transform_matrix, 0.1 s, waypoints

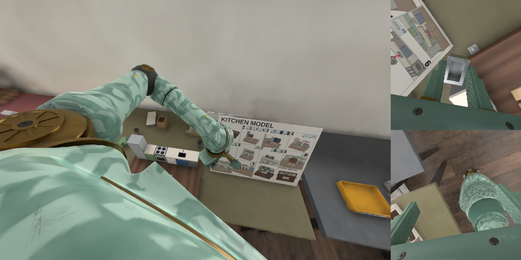R 310 -425 303, 0 0 -100, -93 -36 0, 110. L 327 150 148, 8 2 -100, -95 31 -7, 28. Base. Head 39 50. Camera 88 48 668, 49 40 -77, 63 -77 0
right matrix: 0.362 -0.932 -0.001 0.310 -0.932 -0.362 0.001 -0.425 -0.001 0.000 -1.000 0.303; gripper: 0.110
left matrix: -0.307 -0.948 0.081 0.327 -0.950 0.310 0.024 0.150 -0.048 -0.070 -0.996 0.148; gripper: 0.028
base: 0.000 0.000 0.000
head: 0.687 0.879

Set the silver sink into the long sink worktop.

right matrix: 0.363 -0.932 0.000 0.309 -0.932 -0.363 -0.002 -0.425 0.002 0.001 -1.000 0.303
left matrix: 0.212 -0.975 0.072 0.304 -0.975 -0.206 0.082 0.233 -0.065 -0.088 -0.994 0.160; gripper: 0.020
base: 0.000 0.000 0.001
head: 0.681 0.876
